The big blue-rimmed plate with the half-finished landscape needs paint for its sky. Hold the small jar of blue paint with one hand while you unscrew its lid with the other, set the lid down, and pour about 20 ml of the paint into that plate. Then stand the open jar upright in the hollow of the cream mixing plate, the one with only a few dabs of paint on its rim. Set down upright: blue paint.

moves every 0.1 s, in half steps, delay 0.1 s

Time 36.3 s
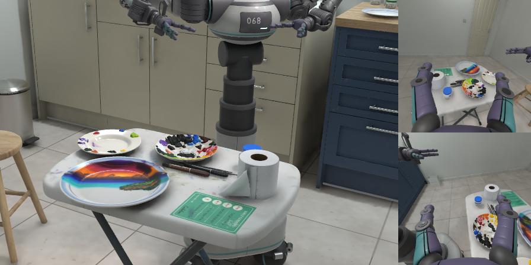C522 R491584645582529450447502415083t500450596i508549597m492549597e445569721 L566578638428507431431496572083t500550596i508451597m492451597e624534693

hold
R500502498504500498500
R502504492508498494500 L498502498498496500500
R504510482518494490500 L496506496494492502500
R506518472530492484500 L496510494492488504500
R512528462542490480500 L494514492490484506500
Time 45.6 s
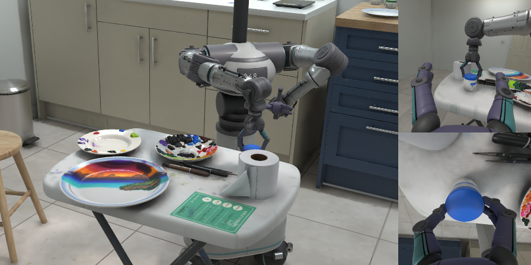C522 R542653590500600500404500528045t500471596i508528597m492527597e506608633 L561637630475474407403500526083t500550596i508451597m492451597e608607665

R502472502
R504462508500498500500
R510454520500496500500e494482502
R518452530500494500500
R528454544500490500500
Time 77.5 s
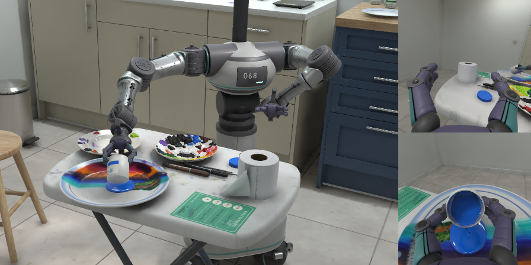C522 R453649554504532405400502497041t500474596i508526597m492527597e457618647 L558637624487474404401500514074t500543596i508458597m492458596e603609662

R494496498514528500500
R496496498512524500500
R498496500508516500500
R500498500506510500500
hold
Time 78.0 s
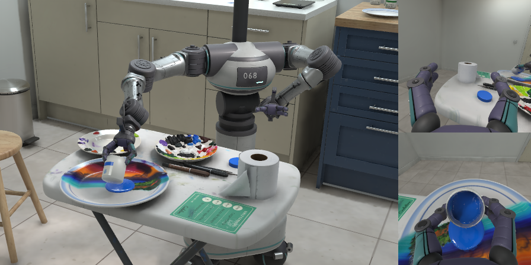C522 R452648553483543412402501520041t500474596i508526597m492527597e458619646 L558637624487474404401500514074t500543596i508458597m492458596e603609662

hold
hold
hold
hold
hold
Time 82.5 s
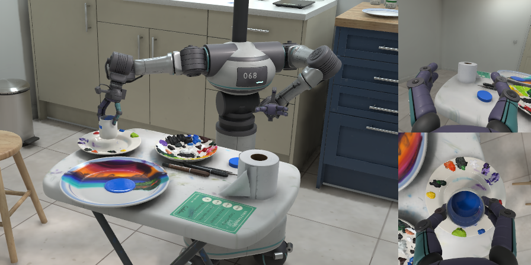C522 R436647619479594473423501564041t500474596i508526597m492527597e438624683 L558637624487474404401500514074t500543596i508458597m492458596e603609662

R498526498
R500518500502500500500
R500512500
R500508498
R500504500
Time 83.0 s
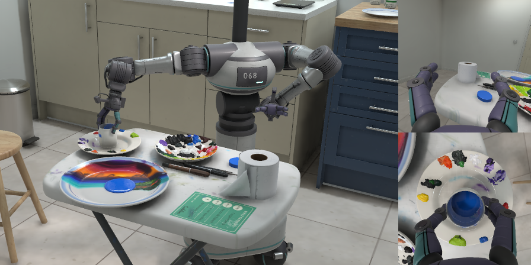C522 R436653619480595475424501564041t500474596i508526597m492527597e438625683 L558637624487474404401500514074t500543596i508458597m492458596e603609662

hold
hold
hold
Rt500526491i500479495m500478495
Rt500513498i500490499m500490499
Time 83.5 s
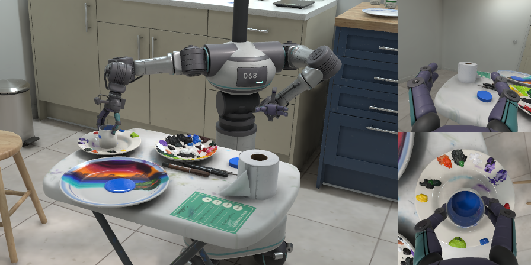C522 R436653619480595475424501564041t500474596i508526597m492527597e438625683 L558637624487474404401500514074t500543596i508458597m492458596e603609662

Rt500499500i500500501m500500501
Ri500501500m500501500
Rt500499500
R500500500i500501500m500501500
Rt500499500i500502500m500502500
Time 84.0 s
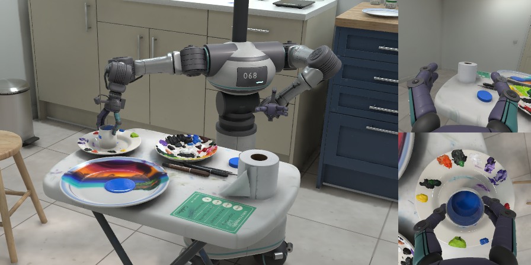C522 R436653619480595475424501564045t500472596i508528597m492529597e438625683 L558637624487474404401500514074t500543596i508458597m492458596e603609662

Rt500494500i500505500m500505500
Rt500490500i500508500m500508500
hold
hold
Rt500498500
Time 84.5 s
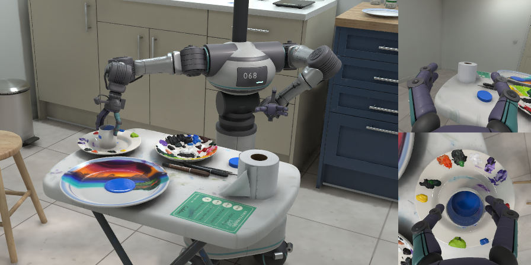C522 R436653619480595475424501564062t500463596i508536597m492536597e438625683 L558637624487474404401500514074t500543596i508458597m492458596e603609662

hold
hold
hold
R502496502
R504488504
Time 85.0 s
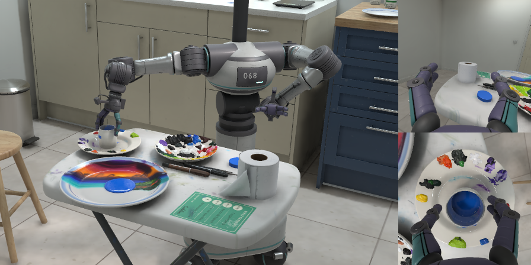C522 R436653619480595475424501564064t500462596i508536597m492537597e438625683 L558637624487474404401500514074t500543596i508458597m492458596e603609662

R506476506
R508464510i500501500
R514452516t500496500i500505500m500504500
R518442522t500493500i500508500m500508500
R520442526t500490500i500511500m500511500
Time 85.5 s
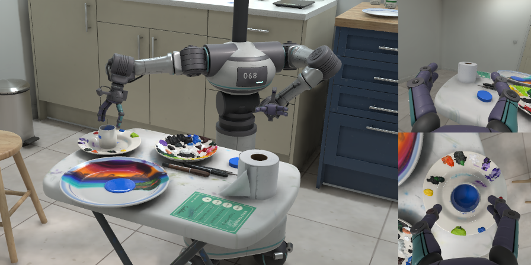C522 R438646621480595475424501564065t500461596i508538597m492538597e438624683 L558637624487474404401500514074t500543596i508458597m492458596e603609662

R520448526t500491500
R516462520
R510474512i500502500
R506486506
hold
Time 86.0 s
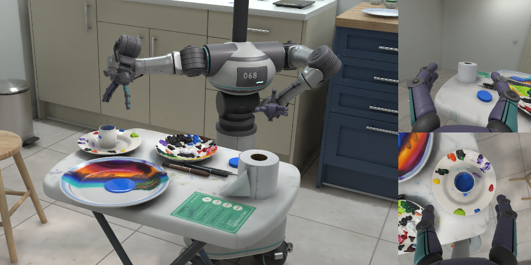C522 R442634627480595475424501564083t500450596i508549597m492549597e438623682 L558637624487474404401500514074t500543596i508458597m492458596e603609662

hold
hold
hold
hold
hold
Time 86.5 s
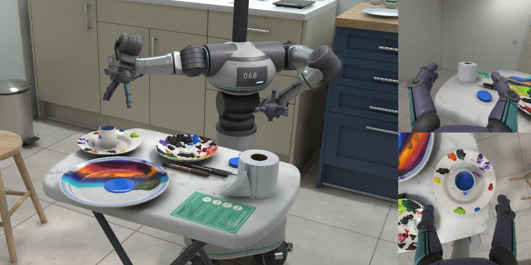C522 R442633627480595475424501564083t500450596i508550597m492549597e438623682 L558637624487474404401500514074t500543596i508458597m492458596e603609662

hold
hold
hold
hold
hold
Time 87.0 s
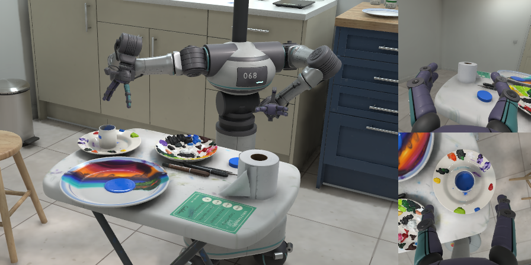C522 R442633627480595475423501564083t500450596i508550597m492549597e438623682 L558637624487474404401500514074t500543596i508458597m492458596e603609662

hold
hold
hold
hold
hold
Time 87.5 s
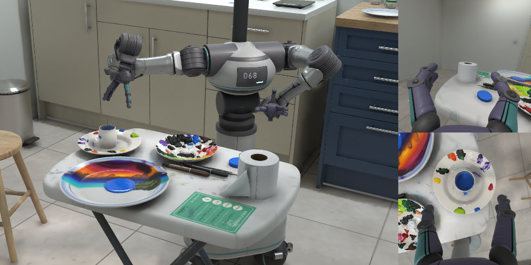C522 R442633627480595475423501564083t500450596i508550597m492549597e438623682 L558637624487474404401500514074t500543596i508458597m492458596e603609662

hold
hold
hold
hold
hold
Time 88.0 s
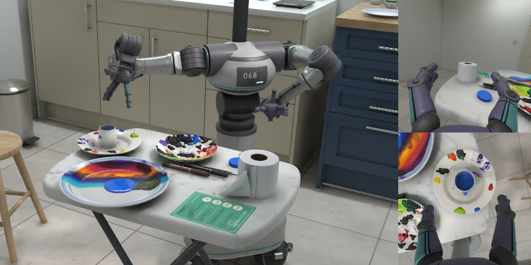C522 R442633627480595475423501564083t500450596i508550597m492549597e438623682 L558637624487474404401500514074t500543596i508458597m492458596e603609662

done
